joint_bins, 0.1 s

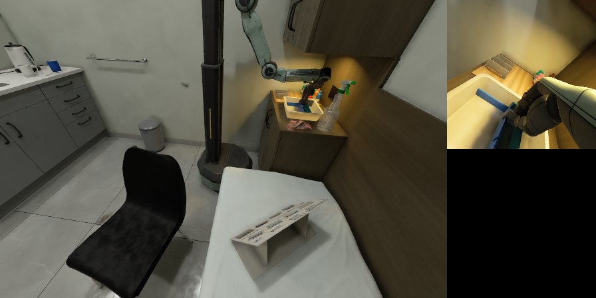R joints 8 24 74 42 -101 -88, 597 65 899, -3 8 -100, 5 100 8, 0, tips 19 47 148, 31 63 150, 9 65 149, -14 51 68. Torso joints 752. Base. Camera 164 -1278 1375, -11 78 -62, 99 17 3

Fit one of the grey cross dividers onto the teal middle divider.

128 128 124 128 131 125 0 128 128 128 128 128 128 128 128 128 128 128 128 128 128 128 128
